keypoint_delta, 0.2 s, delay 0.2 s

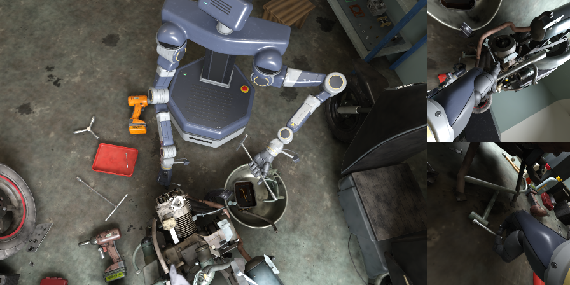R -83 1580 373, 0 100 0, -15 0 -99, 0, tips 18 37 106, 19 53 108, 7 45 63, -10 42 56, -22 42 51. L 294 1132 297, -64 -26 -73, 19 -97 17, 0, tips 54 -100 78, 23 -47 56, 5 -45 53, -12 -42 47, -29 -42 44. Base. Camera 1641, 10 92 37, 99 -11 0

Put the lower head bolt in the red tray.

R498480507501500504500500495t500505498i501495497m500500500r500500500l500500500 L500499500500501500500502500t500500500i500498498m500497499r500497499l500499499 B500500500
